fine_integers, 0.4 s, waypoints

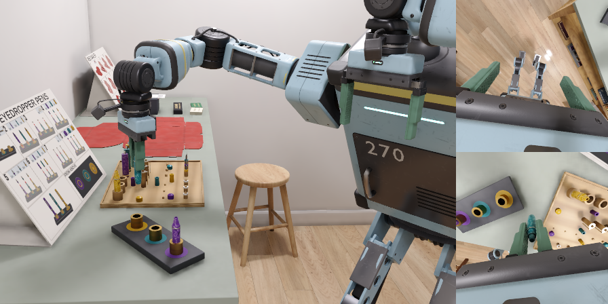R 501 -479 144, 0 -1 -100, -18 -98 1, 16. L 363 41 326, 0 0 -100, 0 -100 0, 110. Base. Camera 1083 393 526, -68 -66 -32, -71 71 2
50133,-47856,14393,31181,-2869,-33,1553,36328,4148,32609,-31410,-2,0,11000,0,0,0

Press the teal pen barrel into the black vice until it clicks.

54860,-35379,12193,31213,-3070,36,0,36338,4149,32602,-31418,-2,2,11000,-3,1,-1
